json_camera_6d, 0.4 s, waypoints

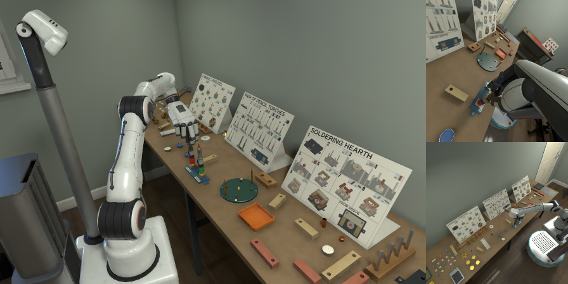R -112 -7 1420, 6 88 48, 57 36 -74, 13, tips 21 49 177, 34 84 178, 9 83 178, -14 60 80, -32 59 73. Base. Camera 827, -7 -88 -48
{"arm": {"position": [-0.112, -0.007, 1.420], "rotation": [0.823, -0.314, 0.474, 0.565, 0.364, -0.740], "gripper": 0.013, "thumb": [0.021, 0.049, 0.177], "index": [0.034, 0.084, 0.178], "middle": [0.009, 0.083, 0.178], "ring": [-0.014, 0.060, 0.080], "little": [-0.032, 0.059, 0.073]}, "base": [0.000, 0.000, 0.000]}

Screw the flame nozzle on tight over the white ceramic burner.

{"arm": {"position": [-0.113, -0.009, 1.418], "rotation": [0.290, -0.478, 0.829, 0.955, 0.087, -0.284], "gripper": 0.025, "thumb": [0.021, 0.044, 0.177], "index": [0.034, 0.089, 0.178], "middle": [0.009, 0.090, 0.179], "ring": [-0.014, 0.057, 0.084], "little": [-0.031, 0.056, 0.077]}, "base": [0.000, 0.000, 0.000]}
